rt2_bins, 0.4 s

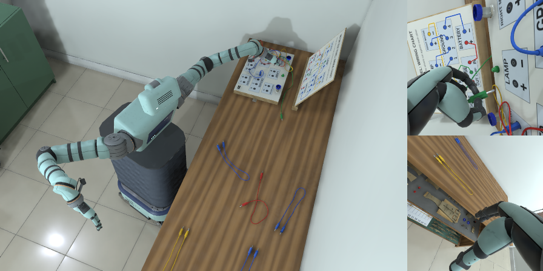R 244 -551 192, -1 -15 -99, 100 -1 -1, 81, tips 13 -10 103, 18 89 104, 3 90 105. L 356 817 104, 14 72 -68, -99 15 -4, 1, tips 14 -30 91, 18 -48 92, 6 -38 52. Base. Camera 973 -720 1621, -35 46 -82, 80 60 -1

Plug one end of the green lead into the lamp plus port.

0 128 128 128 128 128 128 0 128 128 128 128 128 128 128 128 128 128 129 99 128 122 128 255 129 128 127 128 128 128 128 128 129 128 128 128
